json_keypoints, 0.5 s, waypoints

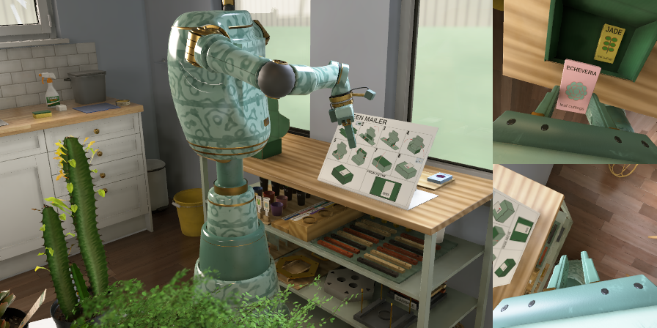R 451 -138 279, 25 2 -97, 10 -99 0, 25. L -160 520 139, 1 0 -100, 89 -45 1, 55. Base. Camera 587 -1564 677, -30 90 -31, 95 31 -4
{"right": {"points": [420.4, -140.5, 394.7, 448.2, -115.5, 278.5, 452.9, -160.1, 278.6]}, "left": {"points": [-161.3, 519.7, 259.5, -126.8, 502.7, 139.8, -193.7, 536.6, 139.2]}, "base": [0.0, 0.0, 0.000]}

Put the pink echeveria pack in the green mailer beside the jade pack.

{"right": {"points": [420.8, -140.7, 394.5, 448.4, -115.5, 278.3, 453.2, -160.1, 278.4]}, "left": {"points": [-133.7, 592.6, 236.1, -100.6, 575.9, 116.3, -164.9, 609.2, 115.8]}, "base": [-0.1, 0.0, 0.000]}
